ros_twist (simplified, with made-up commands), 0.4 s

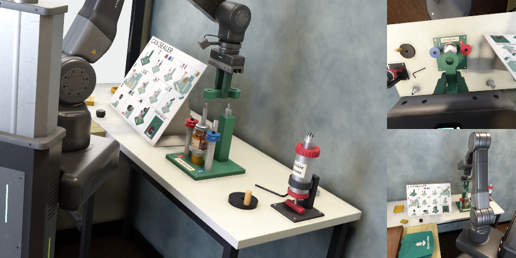R 342 -362 234, 0 0 -100, 70 71 0, 22. Base. Camera -1194 -546 642, 93 15 -33, 21 -97 14

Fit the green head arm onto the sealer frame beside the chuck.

twist: {linear: {x: -0.012, y: 0.011, z: -0.025}, angular: {x: -0.02, y: 0.00, z: -0.02}}
gripper: {position: 0.000}
cmd_vel: {linear: {x: 0.000, y: 0.000}, angular: {z: 0.000}}
